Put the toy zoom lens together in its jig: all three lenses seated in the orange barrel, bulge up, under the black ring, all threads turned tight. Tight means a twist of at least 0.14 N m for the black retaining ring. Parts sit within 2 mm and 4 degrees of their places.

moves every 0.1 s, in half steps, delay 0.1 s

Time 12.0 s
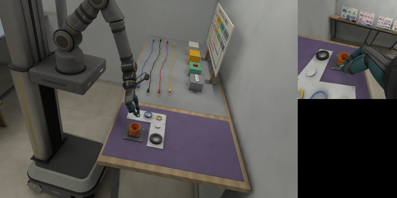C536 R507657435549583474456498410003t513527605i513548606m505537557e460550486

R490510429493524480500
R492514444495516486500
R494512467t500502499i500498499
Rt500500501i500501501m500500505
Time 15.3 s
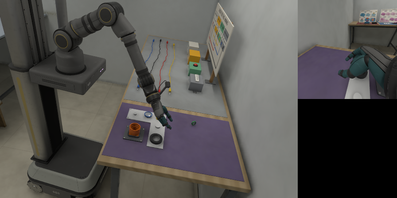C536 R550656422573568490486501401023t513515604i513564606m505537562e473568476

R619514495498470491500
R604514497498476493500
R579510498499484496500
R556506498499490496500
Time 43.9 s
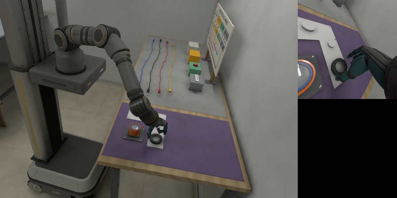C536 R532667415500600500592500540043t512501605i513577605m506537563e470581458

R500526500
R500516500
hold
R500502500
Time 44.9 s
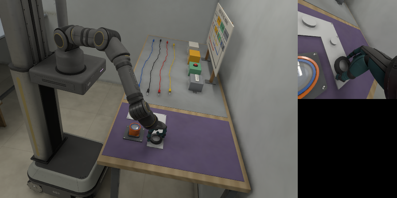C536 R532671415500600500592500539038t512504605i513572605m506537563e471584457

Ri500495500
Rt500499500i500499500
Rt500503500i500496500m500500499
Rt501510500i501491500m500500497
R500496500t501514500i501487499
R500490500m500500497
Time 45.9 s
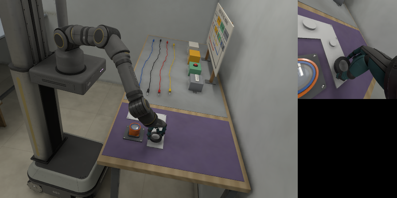C536 R530666415500600500592500539035t513505605i513568605m506537557e470579458

R433438519502508501500
R415446525502508501500t500515499m500500498
R405468529502508501500
R410486528500508500500
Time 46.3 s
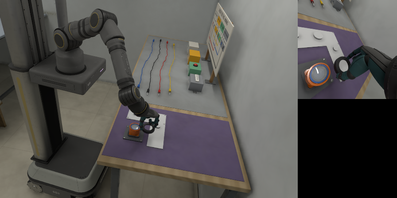C536 R520658418501600500594499535035t513505605i513568605m506537555e466568462

R428504522m500501498
R450512516
R473510507501500502500
R487506503
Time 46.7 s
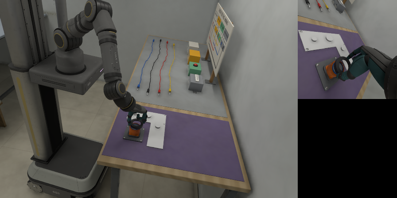C536 R508658422501600500595499532035t513505605i513568605m506538553e461560465

hold
hold
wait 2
R502504501
R504510499500502500500
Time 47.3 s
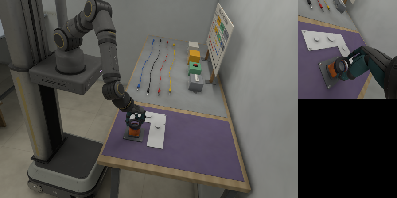C536 R507658422500600500595500532035t513505605i513568605m506538553e461560464

R504514499
R502516499
R502514501
R500512500
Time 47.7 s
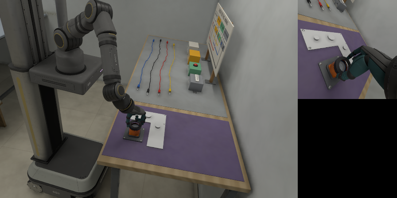C536 R508661422500600500595500531035t513505605i513568605m506538553e461561464

hold
R500504500
hold
hold
hold
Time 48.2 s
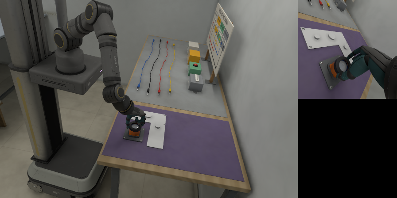C536 R508662422500600500595500531035t513505605i513568605m506538553e462562463

R500500500499530502500
R501500498499562502500
R501500498500596500500
R501500496500614500500
R499500496500622500500
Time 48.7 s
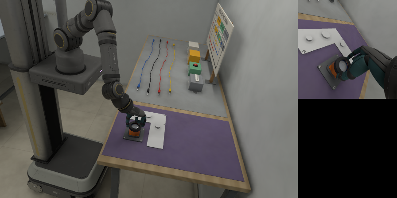C536 R508662422500600500600500505035t512505605i513568605m506538553e461558467

R499500498499624502500
R496502499499628502500
R496502501499632502500
R496502501499636502500
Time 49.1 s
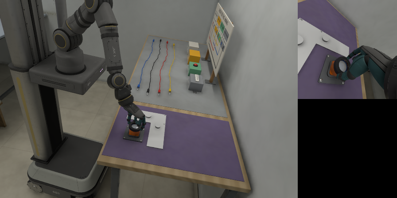C536 R508662421500600500579500439036t512505604i513568605m506538553e460553476

R498502499499638502500e567550607
R498502499498640501500
R500502500498640501500e554566545
R499502502498640501500
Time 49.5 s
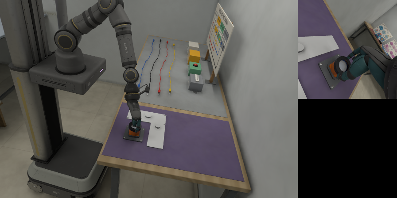C536 R507662421500600502504502400035t512505604i513568605m506538553e473562494

R499502502498640501500t502514500
R499502502498640501500
R499502502499640502500
R501502502499640502500t503515499i501488499
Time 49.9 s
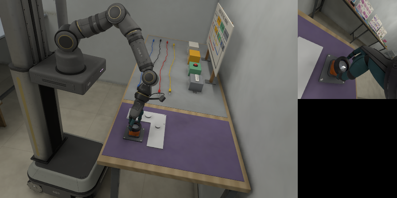C536 R506662422500600500431500428035t512505605i513568605m506538553e480575491

R501502502499638502500
R501502502499634502500
R502502501500626500500
R500502500502606501500
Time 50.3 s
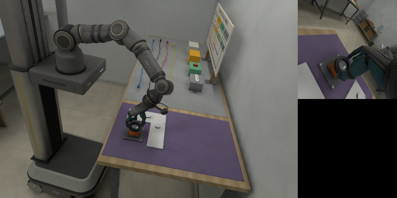C536 R507662422500600500400500498035t513506605i513569605m506538553e481588476

R501502498502580501500
R501502498502548501500
R499502498500524500500
R500500500500498500500t500514499i501486498
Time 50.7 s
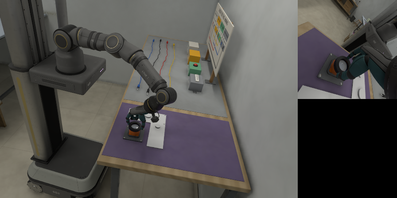C536 R507662423499600501409499540035t513506605i513569605m506538553e479594467

hold
hold
hold
hold
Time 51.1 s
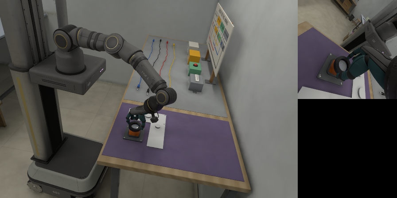C536 R507662423499600501408499538035t513506604i513568605m506538553e479593468

R501498498500498500500t500512500i501489499
R501498498500492500500t500505500i501495500
R498498499498468499500t500499500i500501500
R498498499499436498500t500499500
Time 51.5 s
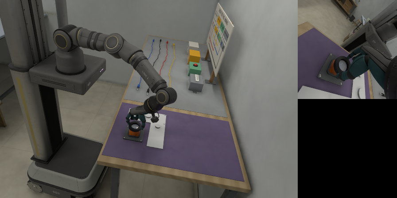C536 R507662422500600501406499534036t514505605i513570605m506538553e479593469

R498498499499404498500t500498500i500501500
R497498497498382499500t500498500i500502500
R497498497498370499500t500496500i500505500
R497498497499364502500t499497500i500507500m500499504
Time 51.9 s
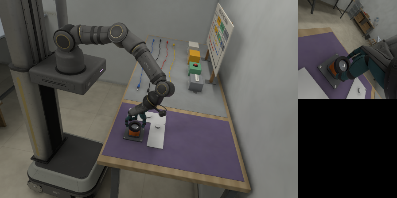C536 R506662422501600500403501475041t514502605i512573605m506538553e482582483

R499498498499362502500t499499500i500505500m500498506
R499498496498362501500i500502500m500499507
R501500496498362501500m500500505
R501500498498362499500m499501504
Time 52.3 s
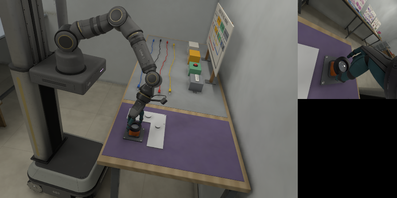C536 R506662421500600500449500414043t513501604i512577605m506536560e477569495

R502500499500362500500
R502500499500362500500
R502500499500362500500
R504500499500364500500
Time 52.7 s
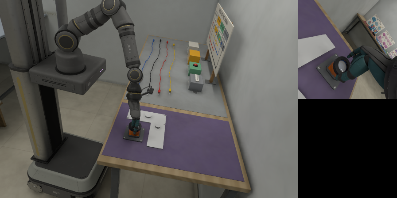C536 R507662421499600500525500403044t513501604i512577605m505537562e470559492

R504498501501364498500e428456381
R506496500501364498500
R506496500501362496500e443494389
R506496502501362498500
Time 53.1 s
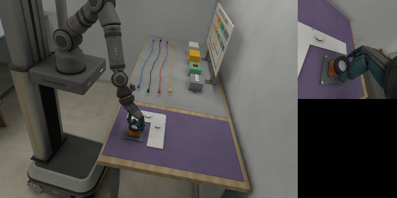C536 R507662421499600499580500440044t513501605i512577605m505537562e462554478

R501498502502362499500
R499502504502362501500t500501500
R497502503503364503500
R495502503501364502500
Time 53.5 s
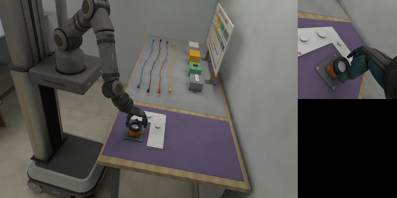C536 R509662422501600499597499524044t513501604i512577605m505537562e459560463

R496500501501364502500t499501500
R496500501501364502500
R498500501501364502500
R498502501499364502500
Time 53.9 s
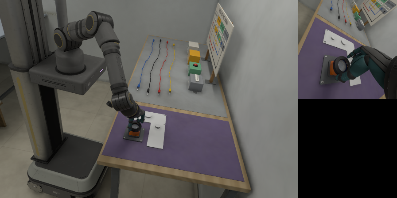C536 R508662422500600499552500585043t512501604i512577605m505537562e464573456

R497502503500364500500
R497500503500366500500
R497500503499368502500
R498498501499374502500e538570527
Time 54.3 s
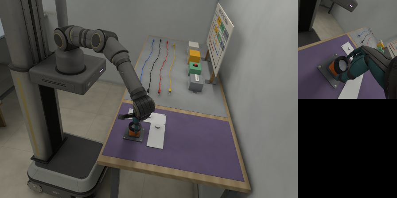C536 R508662422501600500486501599043t512501604i512577605m505537562e468585454

R498500501499392502500
R499498502501416502500e529532537
R499498502500448500500
R500500500500474500500
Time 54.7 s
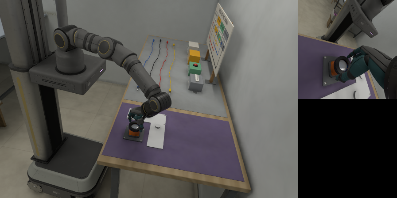C536 R507662423500600500430500572043t512501604i512577605m505537562e475594460

R500500500
hold
hold
R499498498t500502500i500497500
R497498495500502500500t500505500i500495500
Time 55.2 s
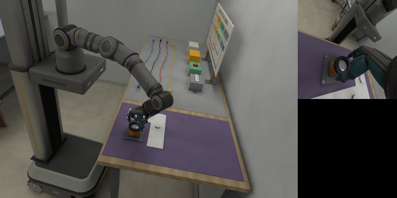C536 R507662423500600500428500569043t512501604i512577605m505537562e475594461

Ri500494500
R499500498499504502500t500504500i500494500
R500500500499504502500t500504500i500495500
R500500500500512500500t501500500i500499500
